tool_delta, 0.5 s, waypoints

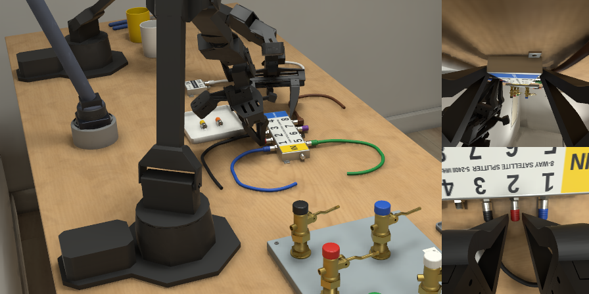R 41 714 1394, 21 98 7, 19 3 -98, 18. L 84 711 1505, 2 64 -77, 100 1 3, 66. Camera 731, -2 46 89, 100 5 0

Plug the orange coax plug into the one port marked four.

R503502485500499502525 L490499490500501497500
